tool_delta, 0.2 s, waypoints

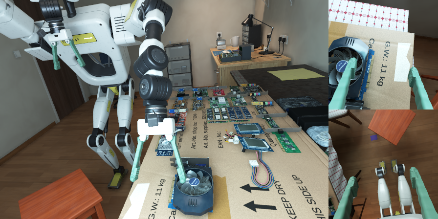R -482 117 945, 0 100 0, -99 0 15, 124. L -67 377 411, -8 88 -47, -98 1 18, 123. Camera 1182, -5 40 92, 99 13 0

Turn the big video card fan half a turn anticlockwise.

R500499500 L502498504499500500501
